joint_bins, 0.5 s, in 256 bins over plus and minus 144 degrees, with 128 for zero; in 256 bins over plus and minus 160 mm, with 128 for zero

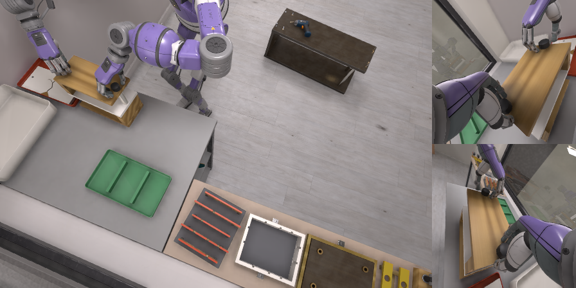R joints 117 41 -90 92 102 -55 -19, 551 -72 989, -1 -1 -100, 40 92 -1, 43, tips 15 18 125, 21 76 126, 4 76 126, -13 76 122. L joints 120 57 -93 127 58 -71 65, 484 141 989, 0 0 -100, -98 20 0, 43, tips 16 -18 124, 21 -76 125, 3 -76 125, -13 -77 121. Torso joints 420. Base. Camera 621 741 1721, -28 -22 -94, -67 74 3

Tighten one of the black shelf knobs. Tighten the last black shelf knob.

124 121 135 114 137 112 98 115 128 128 128 128 128 128 128 128 128 128 128 128 127 120 129 127 126 110 153 115 128 128 128 128 128 128 128 128 128 128 128 128 129 128 128 128
